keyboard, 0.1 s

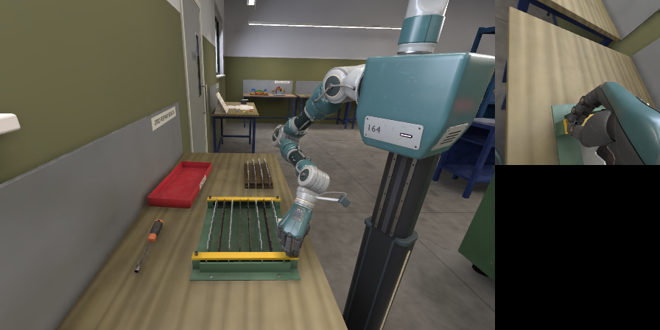R 153 494 533, -1 100 3, -59 1 -81, 1, tips 17 39 124, 23 52 124, 6 57 125, -10 40 65, -22 40 58. Base. Camera 553, 1 38 93, 100 -2 0

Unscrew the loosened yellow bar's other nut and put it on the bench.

> d1 r1 w1 q12 x1 ring 0 0 -1
